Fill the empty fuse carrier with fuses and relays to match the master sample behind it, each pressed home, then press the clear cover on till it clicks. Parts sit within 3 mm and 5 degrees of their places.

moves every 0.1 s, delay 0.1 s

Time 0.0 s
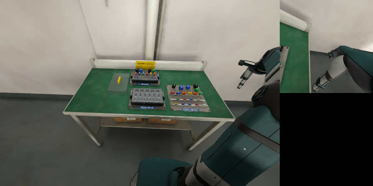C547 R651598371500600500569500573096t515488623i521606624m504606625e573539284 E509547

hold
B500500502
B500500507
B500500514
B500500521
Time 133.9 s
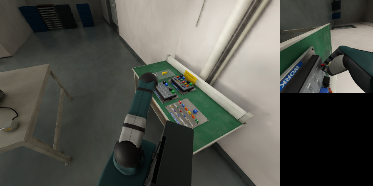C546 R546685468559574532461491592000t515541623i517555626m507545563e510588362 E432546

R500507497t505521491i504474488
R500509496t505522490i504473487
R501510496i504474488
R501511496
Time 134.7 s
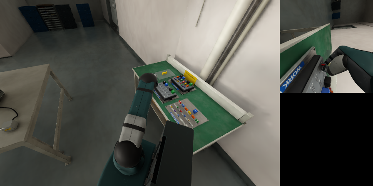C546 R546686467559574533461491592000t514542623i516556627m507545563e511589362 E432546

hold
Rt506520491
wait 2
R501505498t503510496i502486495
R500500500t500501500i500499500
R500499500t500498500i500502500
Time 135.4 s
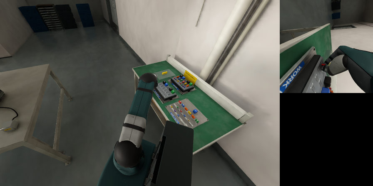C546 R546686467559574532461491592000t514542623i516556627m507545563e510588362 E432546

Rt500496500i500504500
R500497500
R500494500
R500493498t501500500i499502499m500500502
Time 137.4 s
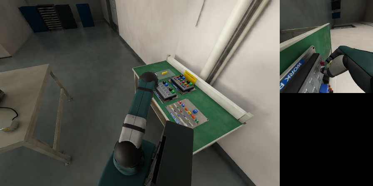C546 R547684465559574532462491592002t515535624i515560626m506544574e511586361 E432546

R499495500t500497500i500498499
R499485498
R498477492499500500500i500500499
R496478478497500500500i500503500
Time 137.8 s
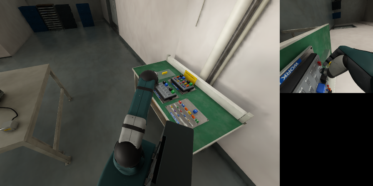C546 R546678463559574531462492592004t515532624i516558625m506544574e510580358 E432546

R494483465496500500500
R493491457497500500500
R492497453497500500500i499502501
R492500452497501500500
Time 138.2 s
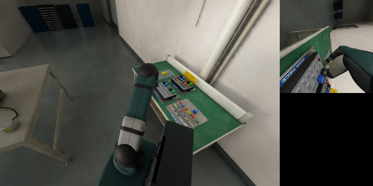C546 R543674446559576528461497592006t515532624i516561625m506544574e508566350 E432546

R493500452497501500500
R493500453497501500500
R493501454
R494501459498501500500
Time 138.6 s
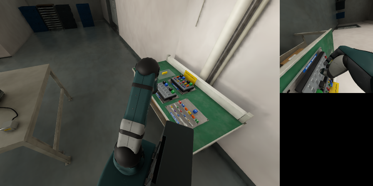C546 R539674425560576525462499593006t515532624i515562626m506544574e507556343 E432546

R496500467498501500500
R498500481
hold
hold
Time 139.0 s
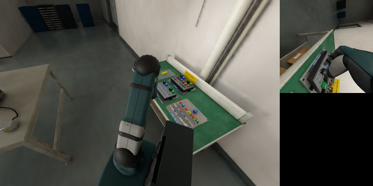C546 R537674416560577523463501593006t515532624i515562626m506544574e506553339 E432546

R501501500499500500500
hold
hold
hold
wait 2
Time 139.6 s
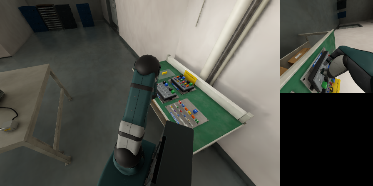C546 R538674416560577523463501593006t515532624i515562626m506544574e506553339 E432546

hold
R501500500
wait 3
B501500498
B504500494
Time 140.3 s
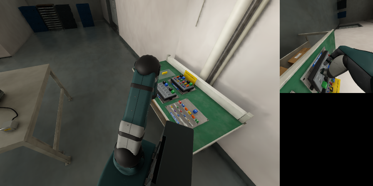C546 R538674416560577523463501593006t515532624i515562626m506544574e506553339 E432546

B509500488
R499500500 B514500483
B519500479
R500500500 B523500474
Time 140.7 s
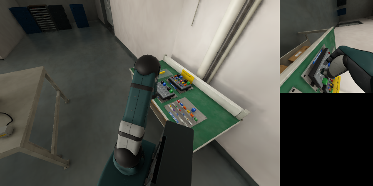C546 R538674416560577523463501593006t515532624i515562626m506544574e506553339 E432546

B528500469
B532500464
B536500458
B539499451
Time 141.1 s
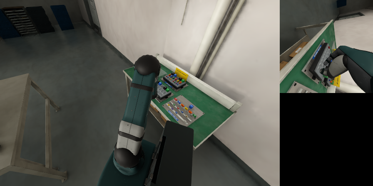C546 R538674416560577523463501593006t515532624i515562626m506544574e506553340 E432546

R501500500 B542499445
B545499440
B548498434
R500500500 B551498429
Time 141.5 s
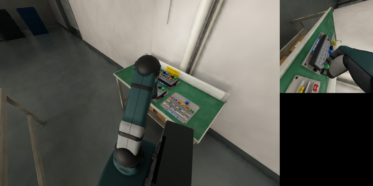C546 R538674416560577523463501593006t515532624i515562626m506544574e506553340 E432546

B553498427
B554497423
B556497418
B557497418
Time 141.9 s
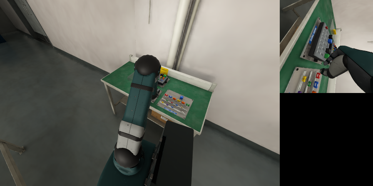C546 R538674416560577523463502593006t515532624i515562626m506544574e506553340 E432546

R500500500500501500500 B557496417
B557496416
B557496418
R500501501500500500500 B557496419
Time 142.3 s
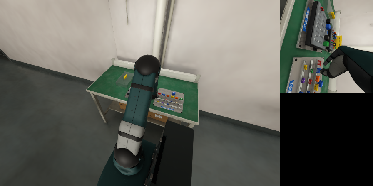C546 R538674416560577522463501593006t515532624i515562626m506544574e506553340 E432546

B555496420
B553496423
B552496426
B550496429
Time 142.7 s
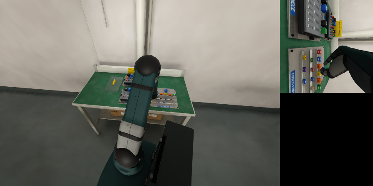C546 R538674416560577522463501593006t515532624i515562626m506544574e506553340 E432546

B547497433
B544497439
B541497442
B537498447
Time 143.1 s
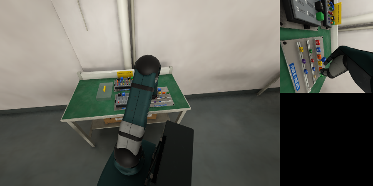C546 R538674416560577522463501593006t515532624i515562626m506544574e506553340 E432546

R500500500 B533498454
B529498459
B525498466
R499499500 B520499474
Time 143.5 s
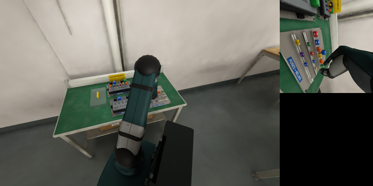C546 R538674416560577522463501593006t515532624i515562626m506544574e506553339 E432546

B516499480
B511499485
R500500500 B506499491
hold
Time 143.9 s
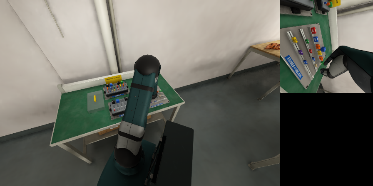C546 R538674416560577523463501593006t515532624i515562626m506544574e507553339 E432546

hold
R500512500 B500500500
R499525500500501501500
R499531501500501502500
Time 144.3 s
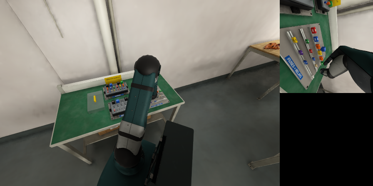C546 R538677416559577522463501593006t515532624i515562626m506544574e508556343 E432546

R499531501
R500525500500501501500
R500517500
R499509500
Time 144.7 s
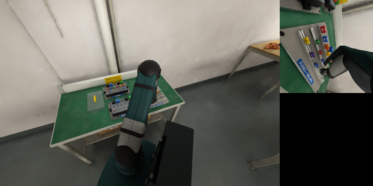C546 R538690416558579521465501594006t515532624i515562626m506544574e510564349 E432546

hold
hold
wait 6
R499499500
hold
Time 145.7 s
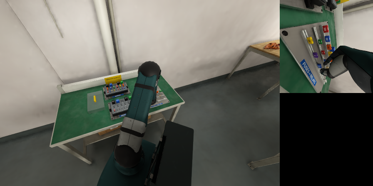C546 R537691416558579521465500594006t515532624i515562626m506544574e510565349 E432546

R499500500
hold
hold
R500504500
R500508500501500500500
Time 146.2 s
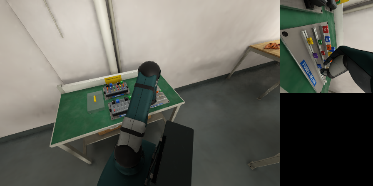C546 R537691416558579522465500594006t515532624i515562626m506544574e510565349 E432546

R500508500
R500506500
hold
hold
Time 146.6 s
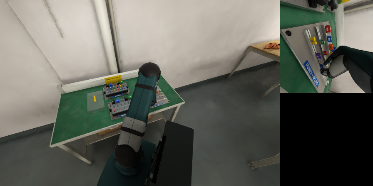C546 R537694416558579522465500594006t515532624i515562626m506544574e510567351 E432546

R500501500t501504500i501494500
hold
Ri501494500
Rt500504500i501494499
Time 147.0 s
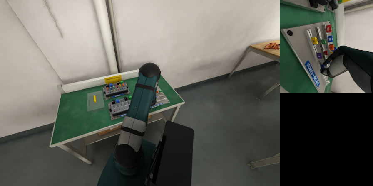C546 R537695416558578522465500594001t515535624i516557626m506544574e510568351 E432546

Ri501494500
Rt500504500
Rt500502499i500497499
Rt501506498i501493497m500499498
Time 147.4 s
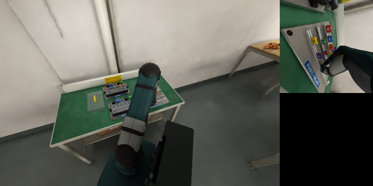C546 R537694416558578522465500594000t515537625i517554626m506544574e510568351 E432546

R500500500t501507497i501492496m500500497
Rt501509498i502491497
Rm500500497
Ri501491497m500500497
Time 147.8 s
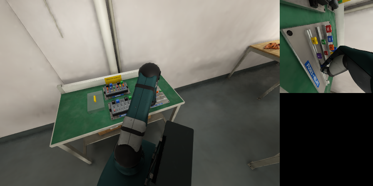C546 R537695416558579522465500594000t515538624i517554626m506544571e510568351 E432546

Rm500500497
R500499500
R500493500t501508497m500500497
R500486500
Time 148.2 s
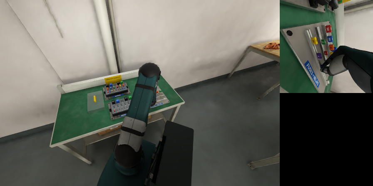C546 R537694416558579522465500594000t515538625i516553626m506544568e510567350 E432546

R500478500
R500472502m500500497
R501467509
R502467519
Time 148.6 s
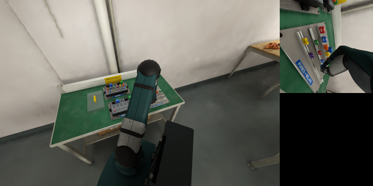C546 R537684417558579522465499594000t515537624i516553626m506544565e508558344 E432546

R503475531499499500500m500501498
R504485541499498500500
R504494547500498500500
R503498548
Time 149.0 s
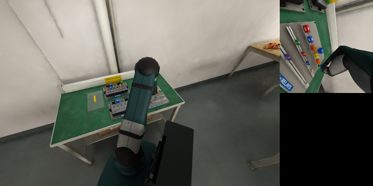C546 R539674432557579523463500593000t515537624i516553626m506545563e507560346 E432546

R503500548500498500500
R502500549
R502500548501498500500
R502500546
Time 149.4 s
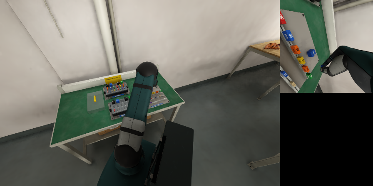C546 R540674453556579524461501592000t515538624i516553626m506545562e507571354 E432546

R502500541501499500500
R501500534
R500500520501499499500
hold
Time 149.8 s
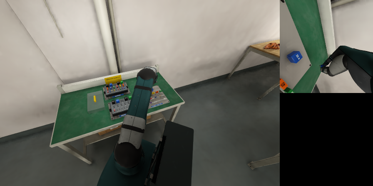C546 R542674469556579525459500591000t515538624i516553626m506545562e508582360 E432546

hold
hold
R499500500500500500500
B497500503
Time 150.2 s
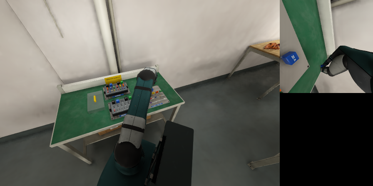C546 R542674470556579526459500591000t515538624i516553626m506545562e508582360 E432546

B493500510
B488500517
B483500524
R500500500 B477499530
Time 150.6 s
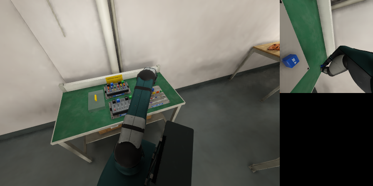C546 R542674470556579525459500591000t515538624i516553626m506545562e508582360 E432546

B472499536
R500500500 B468499541
B464499548
R499500500 B460498555
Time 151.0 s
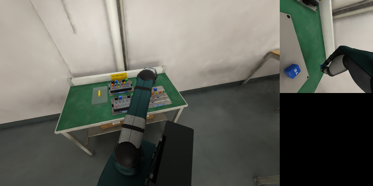C546 R541674470556579525459500591000t515538624i516553626m506545562e508582359 E432546

B456498560
B453497563
R500500500 B450497569
B447496572
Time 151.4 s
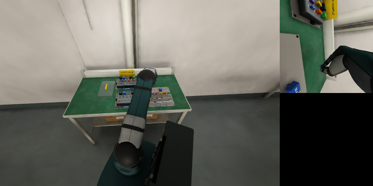C546 R541674470556579526459500591000t515538624i516553626m506545562e508582359 E432546

B444496575
R500500500 B443496577
R500500500500500500500 B442496579
B440495581
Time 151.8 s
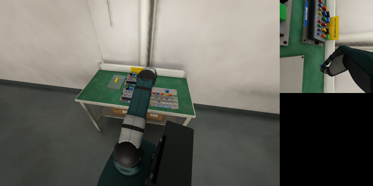C546 R541674470556579526458500591000t515538624i516553626m506545562e508582359 E432546

B439495582
B440495581
B440495581
B440495580
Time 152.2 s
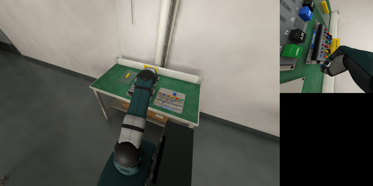C546 R541674470556579526458500591000t515538624i516553626m506545562e508582359 E432546

B442495578
B443495576
B445496573
B448496569
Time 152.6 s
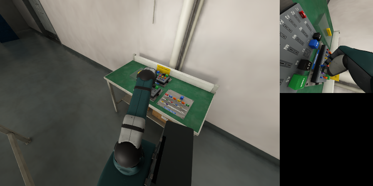C546 R541674470556579526458500591000t515538624i516553626m506545562e508582359 E432546

B451496567
B453496563
B457497557
R501500500 B461497551
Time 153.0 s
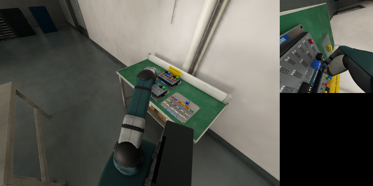C546 R541674470556579526458500591000t515538624i516553626m506545562e508582359 E432546

B465498545
B469498538
R501500500 B474498532
B478499526
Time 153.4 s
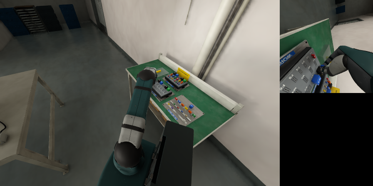C546 R541674470556579526458500591000t515538624i516553626m506545562e508582360 E432546

B483499518
B489499513
R500500500 B494499508
R500500500
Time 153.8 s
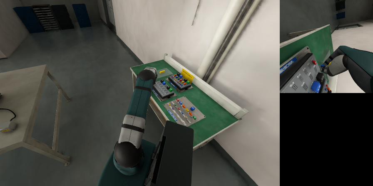C546 R541674470556579526459500591000t515538624i516553626m506545562e508582360 E432546

hold
hold
hold
hold
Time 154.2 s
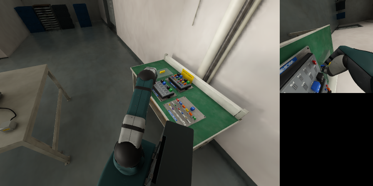C546 R542674470556579525459500591000t515538624i516553626m506545562e508582360 E432546

hold
hold
hold
hold
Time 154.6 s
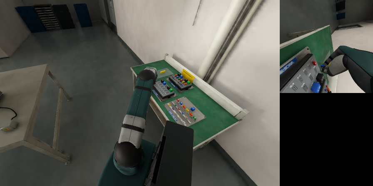C546 R542674470556579525459500591000t515538624i516553626m506545562e508582360 E432546

R502510497503501500500
R504520495506502500500
R504521495507502499500
R503516497505501499500
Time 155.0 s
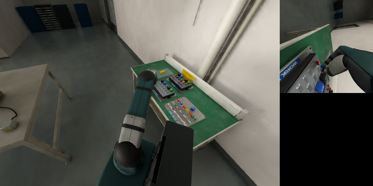C546 R543680469557577530461494592000t515538624i516553626m506545562e509585361 E432546

R501509498503501500500
hold
hold
hold
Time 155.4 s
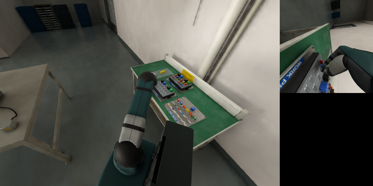C546 R543683468557576531461491592000t515538624i516553626m506545562e509586361 E432546

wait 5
R501502500500499499500
R501503500500499498500
R501503500
R500502500
R500501500
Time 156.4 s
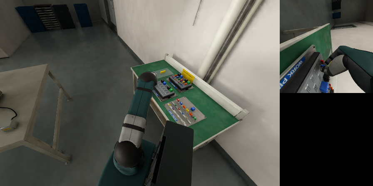C546 R544684468558575532460492591000t515538624i516553626m506545562e509587362 E432546

R500501500
R500502500
R501503500
hold
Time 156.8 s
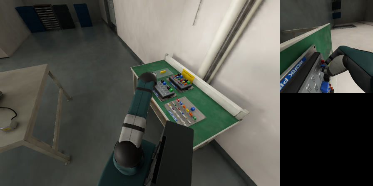C546 R544684468558575532460492591000t515538624i516553626m506545562e509588362 E432546

hold
hold
hold
hold
Rt502514495i502487495m500500501
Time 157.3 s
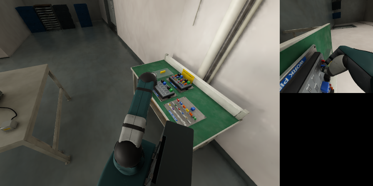C546 R544684468558575532460492591000t515538624i516553626m506545562e509588362 E432546

R501502499t504521492i504480491
R501503498t504521491i504479490
R501505498t504521491
R501506498i504478490
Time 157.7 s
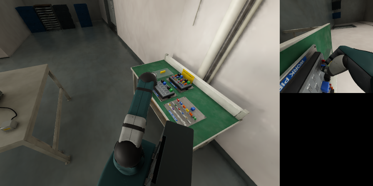C546 R544685468558575532460492591000t515540623i516554626m506545563e510588362 E432546

R501507498m500500499
hold
hold
Rt504518493
